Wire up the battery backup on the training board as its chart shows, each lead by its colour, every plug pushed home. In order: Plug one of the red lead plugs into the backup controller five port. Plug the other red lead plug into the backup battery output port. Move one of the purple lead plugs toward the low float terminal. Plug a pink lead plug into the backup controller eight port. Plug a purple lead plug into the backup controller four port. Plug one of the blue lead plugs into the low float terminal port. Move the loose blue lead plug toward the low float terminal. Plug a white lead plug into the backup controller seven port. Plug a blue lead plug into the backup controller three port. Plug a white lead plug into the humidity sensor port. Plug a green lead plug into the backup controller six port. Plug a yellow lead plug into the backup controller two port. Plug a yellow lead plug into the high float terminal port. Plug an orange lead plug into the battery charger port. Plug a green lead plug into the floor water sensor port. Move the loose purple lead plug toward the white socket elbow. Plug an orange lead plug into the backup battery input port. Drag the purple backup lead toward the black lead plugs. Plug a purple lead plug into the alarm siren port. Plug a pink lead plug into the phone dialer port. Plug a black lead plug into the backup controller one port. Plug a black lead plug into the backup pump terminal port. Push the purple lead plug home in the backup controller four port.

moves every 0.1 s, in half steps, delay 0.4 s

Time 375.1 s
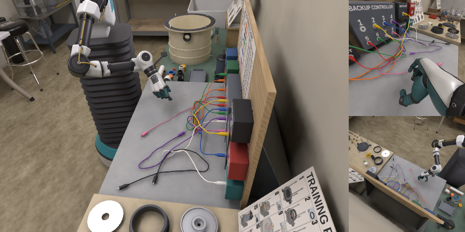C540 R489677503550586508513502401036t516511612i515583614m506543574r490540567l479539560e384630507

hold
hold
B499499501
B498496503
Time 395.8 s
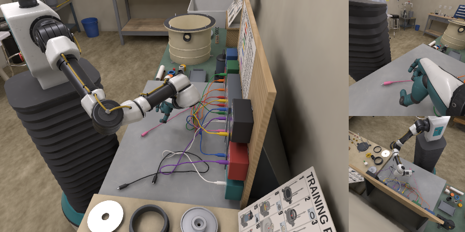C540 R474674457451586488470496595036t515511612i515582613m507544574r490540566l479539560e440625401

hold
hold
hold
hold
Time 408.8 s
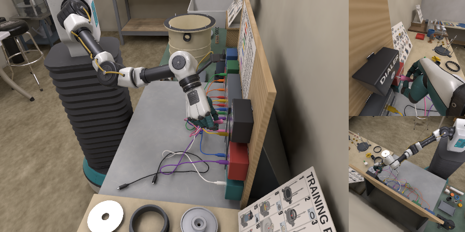C540 R530628389553584492485500401002t519534607i518557609m507545562r490544555l478542550e439614453

R501500498500518516500
R505502504501522520500t500511495i502488493l501500500
R506502505501520517500t501513493i503487491
R503498505501512511500t501515492i501485490
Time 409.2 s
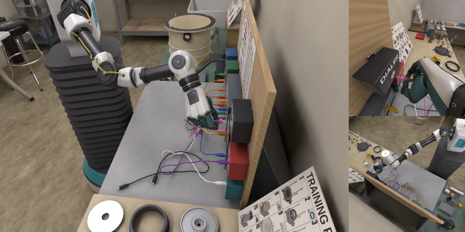C540 R530627390553584492485500401002t519534607i518557609m507545563r490544555l478542551e438614453

R497496503
R493496502499502502500t502510496i501490494m500500499
hold
Rt501510495
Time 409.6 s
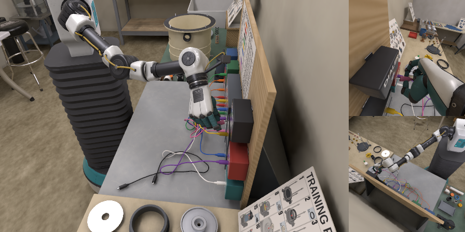C540 R530629389542590487472499404002t518534606i524556609m507545563r490544555l478542551e451609462

R497494503m500500501
hold
hold
hold
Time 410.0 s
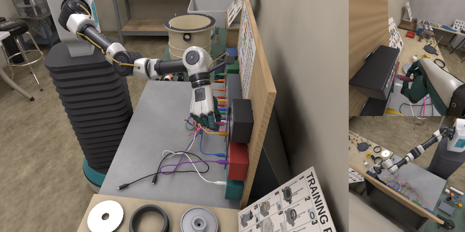C540 R530629389540591486470498405002t519533607i520556608m507545562r490544555l478542551e453608464

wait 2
R497496503
R500494503
R503494503
R503496503
R502498501
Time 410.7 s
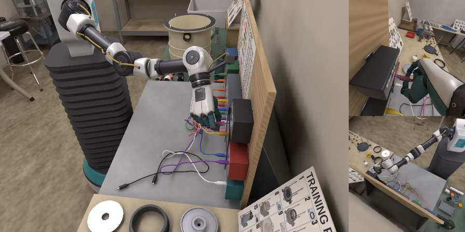C540 R530629389540591485470498405002t519533607i520556608m507545563r490544555l478542551e453607464

R503494500
R503494500
hold
R499496504
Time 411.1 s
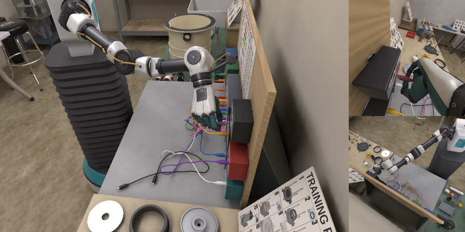C540 R531629389540591486470498405002t519533607i520556608m507545563r490544555l478542551e454606464

Rt501512494i501488492
Rt501511495i501489493
Rt502513494i501487492
Rt502516492i501484490
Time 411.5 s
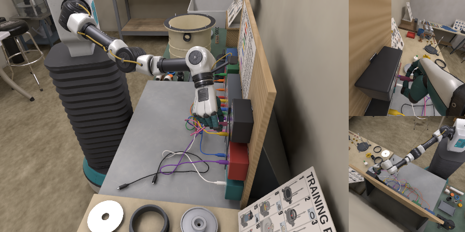C540 R532629388540591486470498405002t519534607i520557608m507545563r490544555l478542551e456604465

R499490507t502518490i502483488
R499486510t503520488i504482487
R502486510t503521488i504481487
R508490507
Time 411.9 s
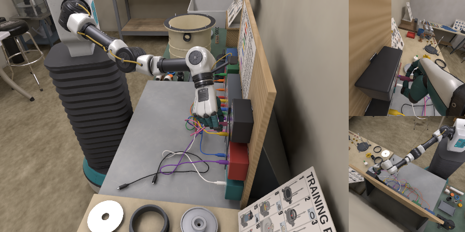C540 R533629388540591485470498405002t519534607i519556608m507545563r490544555l478542551e456604465

R510492504
R514492502
R516494503
R519492503
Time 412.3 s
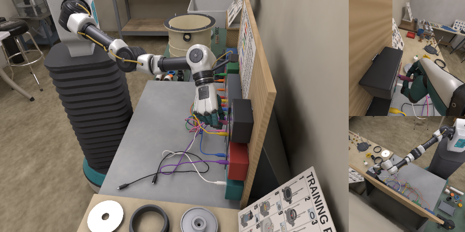C540 R533628389539591485470498405001t519534606i519556608m507545563r490544555l478542551e456604466

R520494502
R521494503
R516496506
Rt505520488
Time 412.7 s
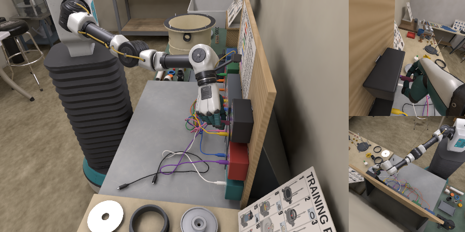C540 R535627389539591485470498405001t517535606i519557608m507545563r490544555l478542551e459600468

hold
hold
R500494506500500500500t504513493i503486492
R495494503t502503499i501496499
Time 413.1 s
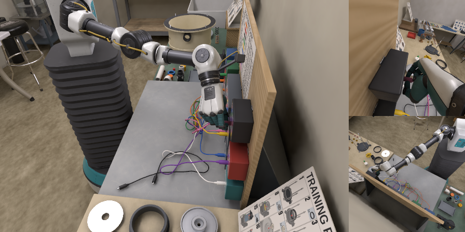C540 R537628388539591485469498405001t515535606i519556608m507545563r490544555l478542551e463591470

R493494505t501498500i500501500
R492494506t501496500i500503499
R489492506t500494500i499507499m500500501r500499501l500500501
R485490505t500483501i497520498m500499505r500498504l500499504
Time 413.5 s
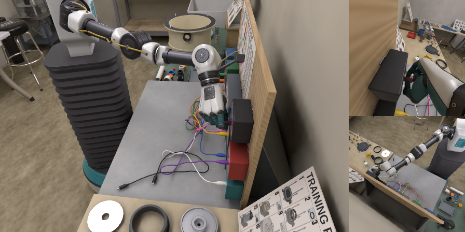C540 R537627388540591485469498405001t514535606i518556608m507545563r490544555l478542551e462592470

R475482504502498501500t499481507i496525505m500498507r500498507l500499503
R468476504502494501500t500485506i498517506m500498508r500499504l501498505
R459476501505484504500t501493504i499506505m500500506l500500503
R455484503508470507500t500498501i500499501m500500504r500500502l500500503
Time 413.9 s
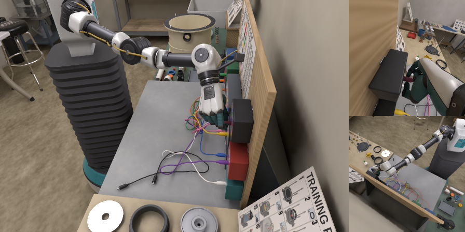C540 R536627389539591485470498405015t514526607i517567608m507545564r490542557l478541552e460598468

R452494506512458511500l500500502
R451506510514450515500t501500500
R451520513513444519500r500500502
R454530516513440522500l501500501
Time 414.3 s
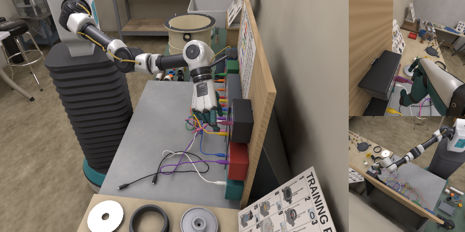C540 R530624389539592490477499403037t514511613i515583614m507544573r490541561l478540556e455604464

R457538518513436522500r500500502
R460542521511434523500r500499501
R462548522510434522500r500499501l500499501
R463550526508434521500r500499501
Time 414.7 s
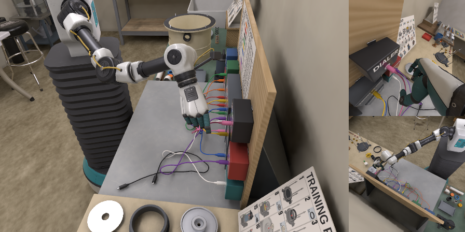C540 R521627391528596510512507401036t515511613i515582613m507543574r490541564l478540558e439608451

R464550529507434519500
R467548532505432518500
R467546535504432517500
R468544536504434514500
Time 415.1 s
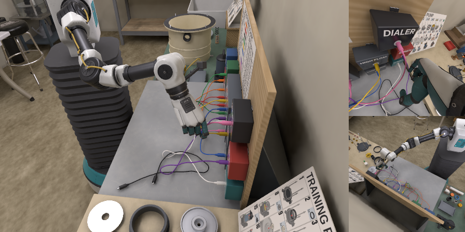C540 R512637396504597524553519417036t515511613i515582613m507543574r490540565l479539559e428605442

R469540539505434512500
R466538542505434512500
R466534545505434510500
R465532546505436510500
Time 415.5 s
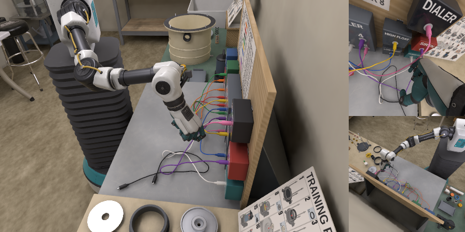C540 R505647402479595523582530450036t515511613i515582613m507543574r490540566l478539560e424605440

R465528549506436508500
R464526551508438507500
R461524554509438508500
R457522555510440506500
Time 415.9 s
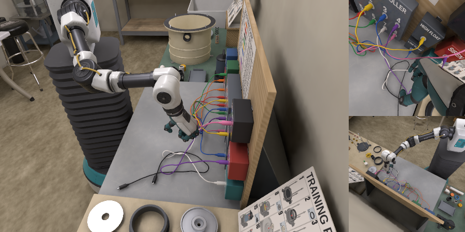C540 R498656409463592513592538493036t515511613i515582613m507543574r490540566l478539560e422606440

R454522561513440506500
R452520561513442506500
R450518566515444508500
R445518569516442509500
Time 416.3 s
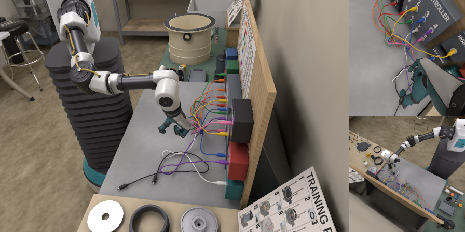C540 R491662419456590499584542535036t515511613i515582613m507543574r490540566l478539560e419607439

R441518573519444509500
R438516576520444510500
R434514581520444510500
R432512584522444511500
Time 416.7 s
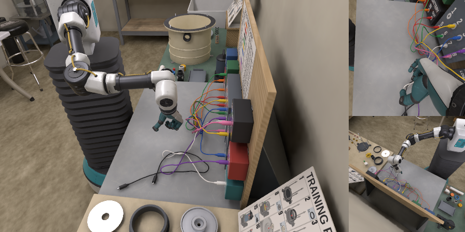C540 R481666431454588488560540569036t515511613i515582613m507543574r490540566l478539560e414607437

R426510587523444513500
R424508590525444514500
R422508589525446514500
R427506583524452515500
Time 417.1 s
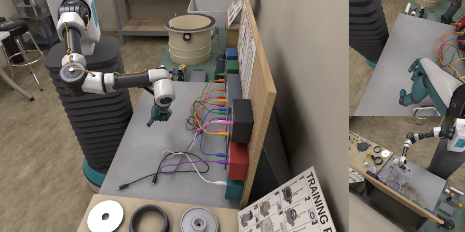C540 R468670446454587481524532592036t515511613i515582613m507543574r490540566l478539560e410607436

R443502565518468513500
R462500546513486509500
R479498524
hold
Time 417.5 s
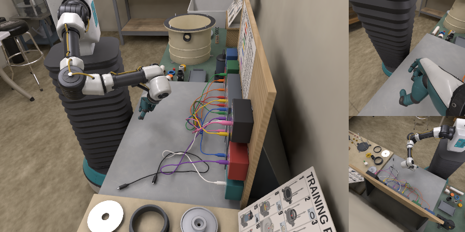C540 R452673463454586478484516597036t515511613i515582613m507543574r490540566l478539560e406611437

hold
hold
hold
R500498503
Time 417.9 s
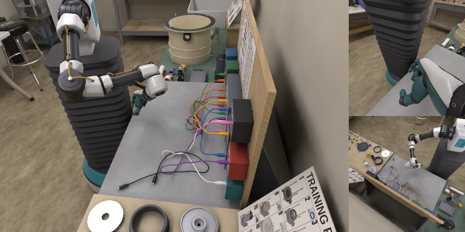C540 R445673471452585480473507596036t515511613i515582613m507543574r490540566l478539560e403616439

R503500503
hold
R502498501
hold
hold
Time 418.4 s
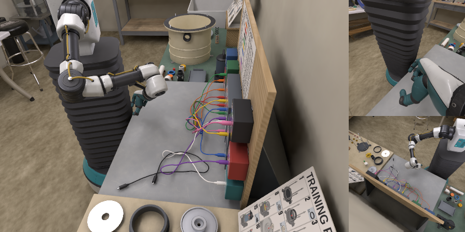C540 R445673471452585480473507596036t515511613i515582613m507543574r490540566l478539560e403615439

hold
B499498501
B498495501
B496491502
B495488504
B493484505
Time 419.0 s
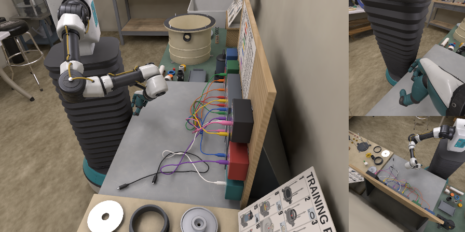C540 R446673471452585480473507596036t515511613i515582613m507543574r490540566l478539560e403616440

B492481506
B491477507
B490474508
B488471509
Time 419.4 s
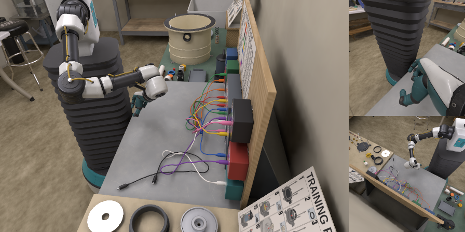C540 R445673468452585480473507596036t515511613i515582613m507543574r490540566l478539560e403616436

B487468510
B486465511
B485464511
B484462512
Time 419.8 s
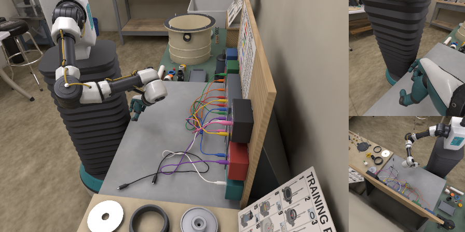C540 R445673460452585479471507595036t515511613i515582613m507543574r490540566l478539560e403616427

B483460512
B483459512
B483457513
B483456514
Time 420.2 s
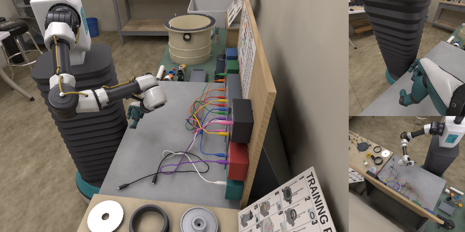C540 R444673447453585477468507594036t515511613i515582613m507543574r490540566l478539560e404616414

B482456514
B482456513
B482456513
B482457513
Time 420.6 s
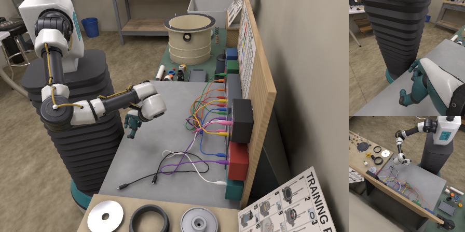C540 R444673432454585476465507593036t515511613i515582613m507543574r490540566l478539560e405616397

B483459513
B483459513
B484461512
B485462511
